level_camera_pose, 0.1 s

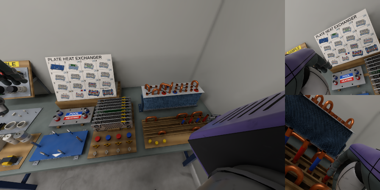R 415 544 302, -4 94 34, -12 -34 93, 28, tips 15 25 125, 24 68 126, 6 68 125, -10 40 66. L -322 165 179, 0 100 0, 45 0 -89, 96, tips 15 12 123, 21 -106 124, 4 -106 125, -13 -107 122. Base. Head -27 44. Camera 609, 0 70 72, 100 0 0
R604636325496594534488466593028t500500500i500500500m500500500r500500500 L420541295500600500545500411096t500500500i500500500m500500500r500500500 B500500500 E500500

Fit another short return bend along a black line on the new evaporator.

hold
